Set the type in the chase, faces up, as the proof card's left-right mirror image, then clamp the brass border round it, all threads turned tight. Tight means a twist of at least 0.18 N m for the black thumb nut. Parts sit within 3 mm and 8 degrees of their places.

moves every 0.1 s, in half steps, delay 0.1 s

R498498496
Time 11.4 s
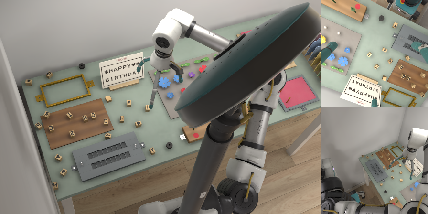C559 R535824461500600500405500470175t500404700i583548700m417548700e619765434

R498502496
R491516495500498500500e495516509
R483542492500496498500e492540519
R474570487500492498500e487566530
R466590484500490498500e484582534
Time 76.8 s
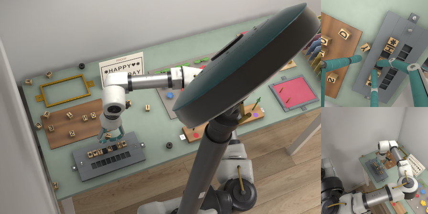C559 R495875432494600499529500404030t500462700i512506699m489506699e587791444

R592498601501520494500e591500504
R594498600501520494500e587498501
R594498600501520494500e580498497
R591498599501518494500e576502496
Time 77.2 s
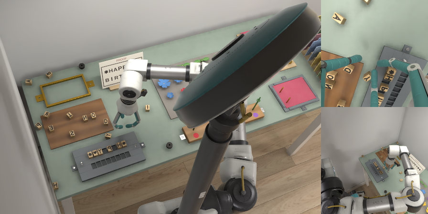C559 R511875449497600499518500402030t500462700i512506699m489506699e601791444

R591500599502518496500e570506494
R589506595502516496500e566506493
R582512590502514496500e556514494
R564522569e540516496
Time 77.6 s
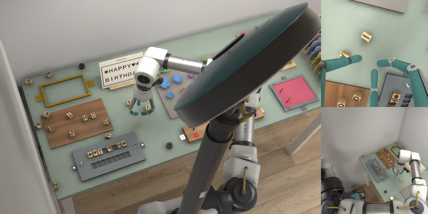C559 R526876464499600500508500400030t500462700i512506699m489506699e613791443

R543530546502506498500
R523526524
hold
hold
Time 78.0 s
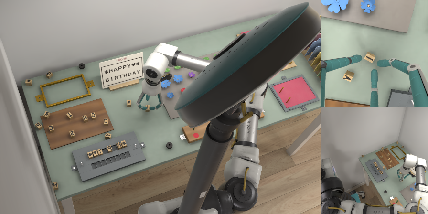C559 R532880471500600500506500400030t500462700i512506699m489506699e616794443

hold
hold
R498512496
R497524494
R497534494500500498500
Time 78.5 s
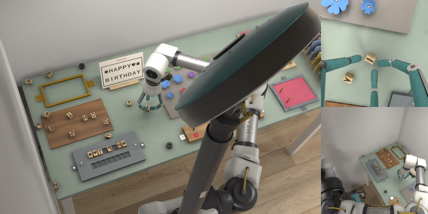C559 R532882471500600500506500400030t500462700i512506699m489506699e616794443

R498532496
R500526496
R500520498500500500500
hold
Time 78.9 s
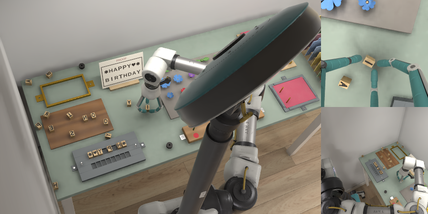C559 R532887470501600500506500400030t500462700i512506699m489506699e615797443

hold
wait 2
Rt500505500i497499501m503499501
Rt500503501
Rt500503501
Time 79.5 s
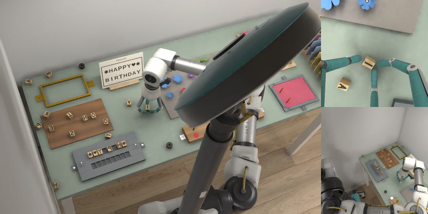C559 R532888471500600500506500400026t500465700i510506700m490506700e615797443

Rt500503500i496498499m504498499
Rt500505500
Rt500504500
Rt500504500
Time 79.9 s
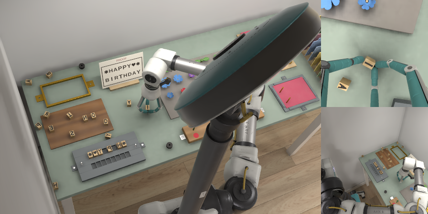C559 R532888471500600500506500400018t500469701i506504700m494504699e615797443

Rt500504500i499498500m501498500
Rt500504500i498497500
Rm502496500
Ri498496499
Rm502496499
Ri498496498
Rm500497498
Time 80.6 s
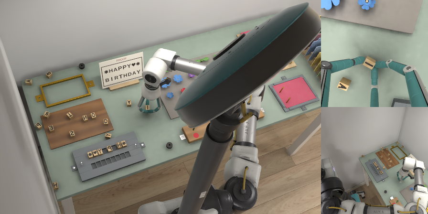C559 R532888471500600500506500400016t500470701i506503700m494503700e615797443

R498486496
R497462492500498500500
R489442473500494500500
R477432440500490500500
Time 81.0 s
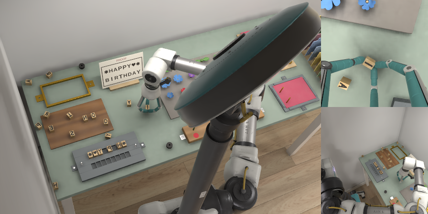C559 R532885470500600500506500400016t500469701i506503699m493503699e615795443

R466444409500486500500
R457460388500482500500
R454478378502480500500
R452488375502478500500e466486504
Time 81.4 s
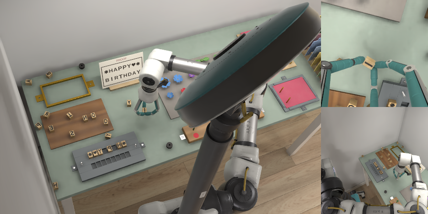C559 R527877457500600501514501401016t500469701i506503699m493503699e613791443

R450494373500476500500e456488505
R452496373500476500500e450486503
R452498373500476500500
R452498373500478500500
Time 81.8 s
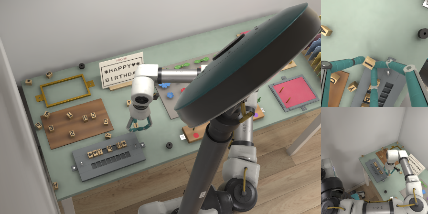C559 R518876437500600502527502404016t500469701i506503699m493503699e604788444

R454502378500480500500
R458506390500484500500
R468512413500488500500
R480522444
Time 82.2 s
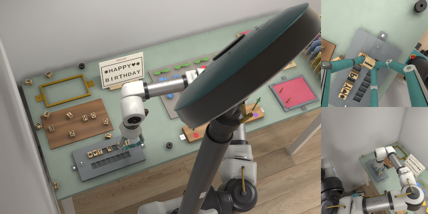C559 R511876418500600502538502407016t500469701i505503699m493503699e592788444

R489524471
hold
R500506496498500502500
R500500498
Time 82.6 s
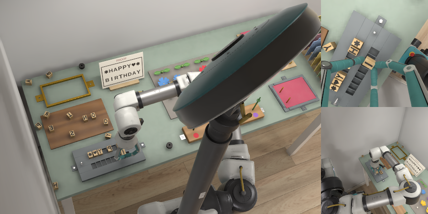C559 R509880413500600502539502408016t500469701i506503699m493503699e590789444

hold
R498498498500500500500
R498500498502500500500
R498508496506498499500
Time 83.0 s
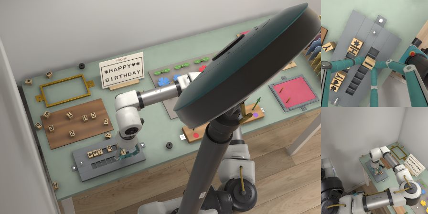C559 R509880413499600501539502408016t500469701i506503699m493503699e590790444

R500518496510496499500
R500522496510496499500
R500522496
R500518498
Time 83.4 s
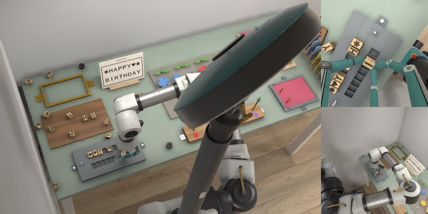C559 R509883413499600506541506409016t500469701i506503699m493503699e588790444

R500516498
R498514498
R498512498
hold
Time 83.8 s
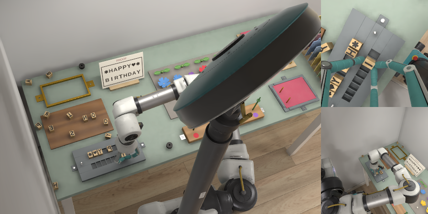C559 R509886413499600506541506409016t500469701i505503699m493503699e587791444

hold
R500500498
hold
hold
Rt500495500i502501499m498501499
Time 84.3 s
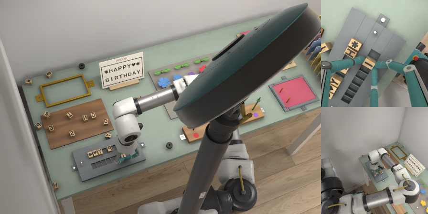C559 R509887413499600506541506409016t500469701i506503699m493503699e587792444

hold
Rt500495500m497501500
Rt500496500i504502501m496502501
Rt500498499i504503501m497502501
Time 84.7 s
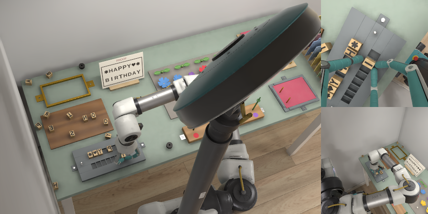C559 R509887413499600506541506409023t500464701i507504698m491504698e587792444

Rt500498499
Rt500499499m500501501
Rt500500499
Rm500501500
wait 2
R493476495500492500500e502482498
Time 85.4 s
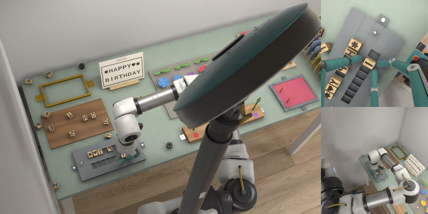C559 R509887413499600507541506409030t500462699i511507699m489506699e587792444

R485456492500482500500
R462448480500456502500
R438458471500432504500
R424472464501414508500
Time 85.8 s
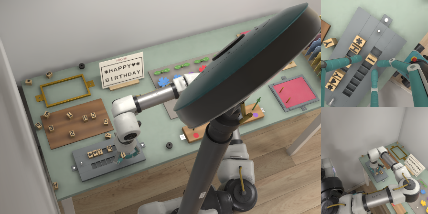C559 R506881412498600506553506416030t500462699i511507699m489507699e584788443

R419484463503404508500
R424490464505402510500
R430494465507400509500
R434496469509400511500
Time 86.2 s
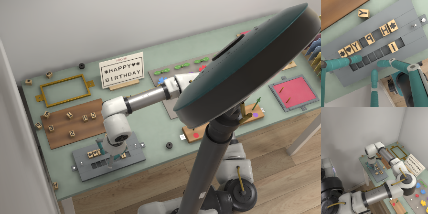C559 R493878406491599505588510454030t500462699i511507699m489507699e576790442

R436500469511400511500e467512494
R438500471513400513500e473510495
R438500471515400512500
R440498470517400512500
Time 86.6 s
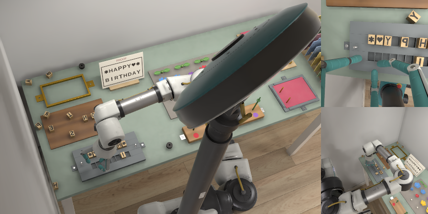C559 R482878402483598503598517509030t500462699i511507699m489507699e570792441

R440498470519400512500
R438500471521402512500
R438500471522402514500
R438500469524404513500
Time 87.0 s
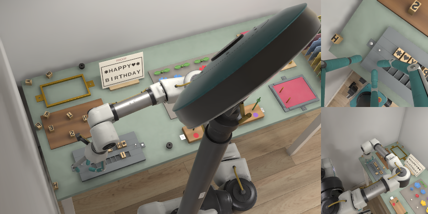C559 R472878397475597502577519561030t500462699i511507699m489507699e565794440

R436500469526404515500
R432500467530404515500
R428500466532404515500
R420502465534406514500
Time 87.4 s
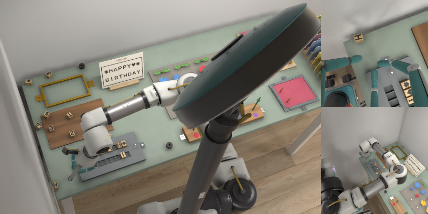C559 R461878392467594500532511594030t500462699i511507699m489507699e558796437

R417504461532410515500
R426512464528426513500e453512477
R441518472521446510500e462512480
R464516482513468507500
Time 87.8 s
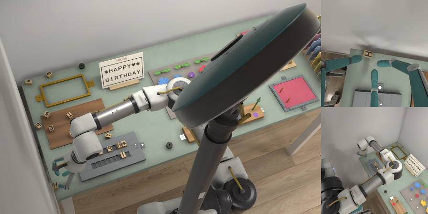C559 R447879387460592499485495599030t500462699i511507699m489507699e550797433

R483510490
R493504495
hold
hold
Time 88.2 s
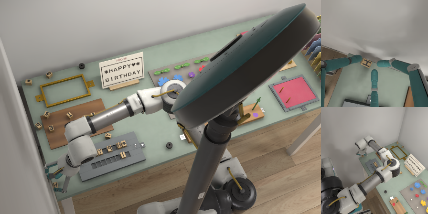C559 R444881385459591498475491596030t500462699i511507699m489507699e548798433

hold
R502510500
R502524500
R502532500500502502500
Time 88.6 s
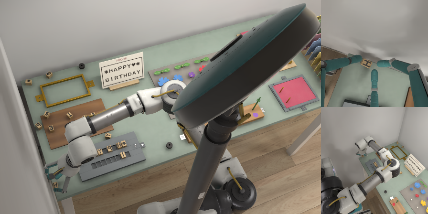C559 R444882385459591498475491596030t500462699i511507699m489507699e548799433

R502534500
R502526498
R500520498
R500512498
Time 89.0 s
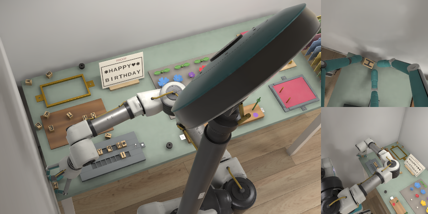C559 R444887386458591499476490597030t500462699i511507699m489507699e548802433

hold
hold
hold
Rt500504501i498499501m502499501
Rt500502501
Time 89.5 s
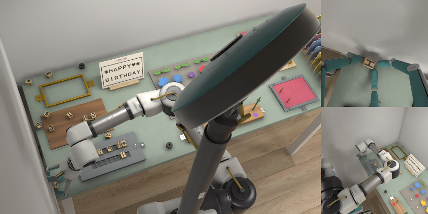C559 R444888386458591499476490597029t500463700i511506700m489506700e548802433

Rt500503500i497498500m503498500
Rt500504500i496498499m504498499
Ri497498499m504498499
Rt500503501
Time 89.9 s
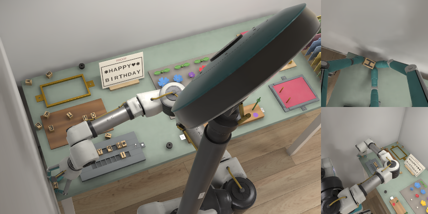C559 R444888386458591499476490597019t500468700i507504699m493504700e548802433

Rt500504500i499499500
Rt500504500
Rt500505499i498499500m501498500
Ri497498500
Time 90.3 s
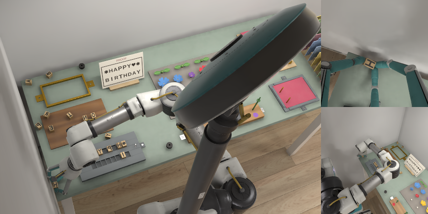C559 R444888386458591498476490597017t500470701i506505700m494504700e548802433

Ri498497500m502496500
Ri498496499
Ri498495499m502495499
Rt500504500i499495498
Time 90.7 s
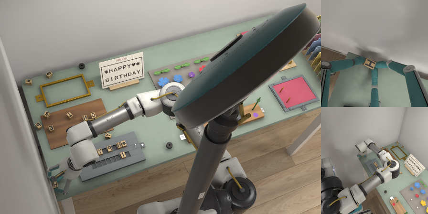C559 R444888386458591499476490597016t500470701i506504700m494503700e548802433

R502484500
R504458502500498500500
R524438513
R556434532500496498500
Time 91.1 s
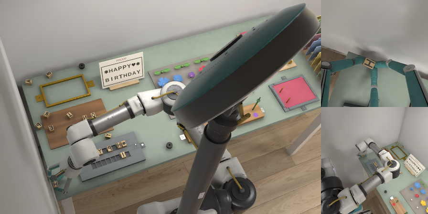C559 R445883386458591498476491596016t500469701i506502699m494502700e550800434

R588446551500494498500
R608464563498492498500
R618480569498490498500
R620490569498490500500
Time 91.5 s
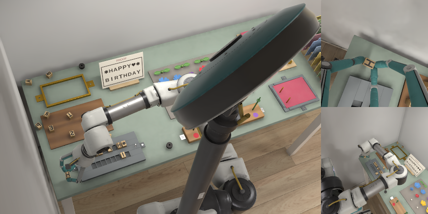C559 R461877395458591496472491596016t500469701i506502699m494502700e568796441

R622496569498490498500e648506532
R620498569500490498500
R616500568500492498500
R605504561500492498500
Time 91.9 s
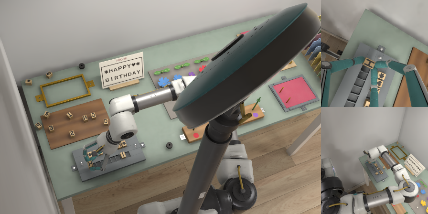C559 R481876407459591493467492594016t500469701i506502699m494502700e592797445

R584512547
R554522530
R526526513
R509518505
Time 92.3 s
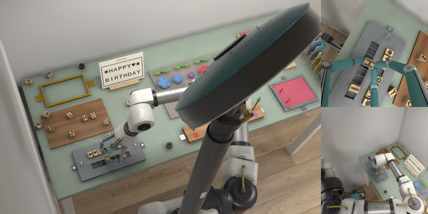C559 R493879413459591492464492593016t500469701i506502699m494502700e606800445

hold
hold
hold
R500510498
R500518498500498498500
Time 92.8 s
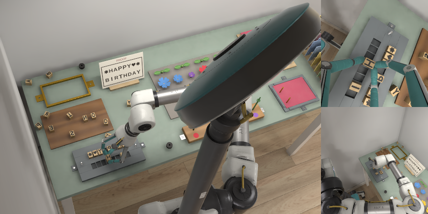C559 R493880414459591492464492593016t500469701i506502699m494502700e606801445

R500524498
R500522498
R500518496
R500514496502500500500
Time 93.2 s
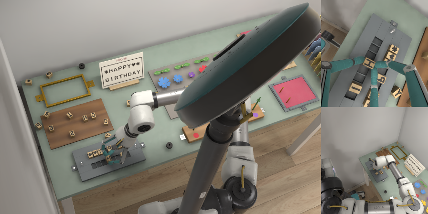C559 R493884414460591491464493593016t500469701i506502699m494502700e606803445

R498512496
R498508498
hold
Ri499501500m500501499
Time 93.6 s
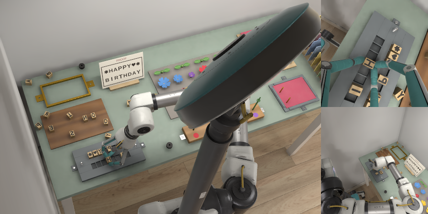C559 R493886414460591492464492593016t500469701i506502699m494502700e605804445

Ri499502500m499502499
Ri498502500m499502499
Ri498500500
Ri499498500m502499500
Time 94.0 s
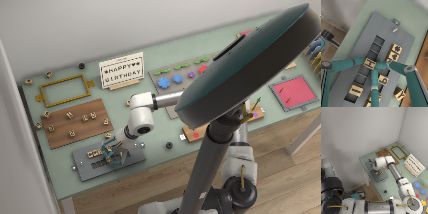C559 R493886414460591492464492593018t500470701i505505700m493505699e605804445

Rt500495500i502501499m498502499
hold
Rt500495500m497502500
Rt500494501i503502501m497501501
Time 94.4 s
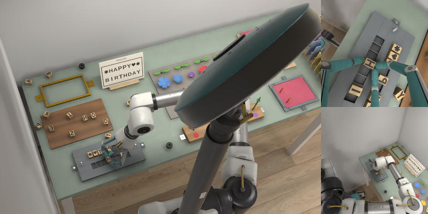C559 R493886414460591492464492593022t500468701i507506699m491507698e605804445

Rt500493501
Rt500493501
R500502496t500494500
Rt500494500
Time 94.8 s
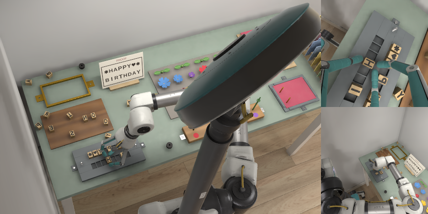C559 R493886414460591492464492593028t500463701i509507700m489507699e605804445

Rt500494500
Rt500493500
Rt500493500
hold
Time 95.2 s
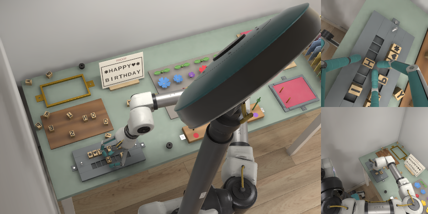C559 R493886414460591492464492593032t500458700i509507700m489507699e605804445

Rt500497501
Rt500499501
R500498496t500501501
R498478500500500498500t500502501e500482500
R495458509502502496500t500502500
R488444540501508488500t500502499i501500500
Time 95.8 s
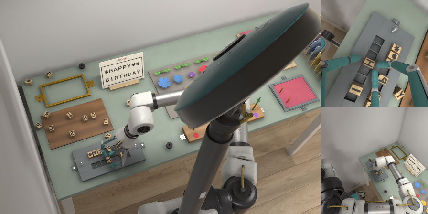C559 R493884414461592492464493593031t500459702i509507700m489507699e605802445

R484444570502512480500
R477458599501518470500t500501499i502499500m500499500
R474474614500522464500t500501499
R471486620502524462500t500501499
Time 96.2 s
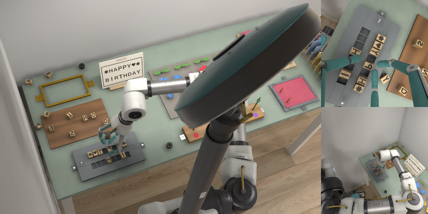C559 R491877429474596495471498596030t500461700i511506700m489507699e597796445

R473492620504524461500
R475496617506522465500m499500500
R476500607507520469500e408484484
R481510585506514477500e428496486
